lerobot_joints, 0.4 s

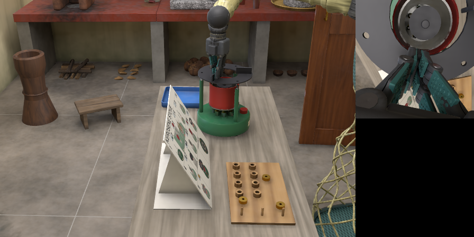R joints 99 49 78 110 94 84 15, 704 -199 268, 0 0 -100, -71 71 0, 6. Torso joints 733. Camera 1159 1412 943, -16 -87 -47, -98 19 -2
{"j1.pos": 99.1, "j2.pos": 49.4, "j3.pos": 78.4, "j4.pos": 110.1, "j5.pos": 93.7, "j6.pos": 83.6, "j7.pos": 15.0, "grip.pos": 5, "t1.pos": 732.7}

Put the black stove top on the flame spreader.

{"j1.pos": 98.9, "j2.pos": 48.2, "j3.pos": 78.2, "j4.pos": 109.4, "j5.pos": 94.1, "j6.pos": 83.9, "j7.pos": 14.9, "grip.pos": 0, "t1.pos": 732.9}
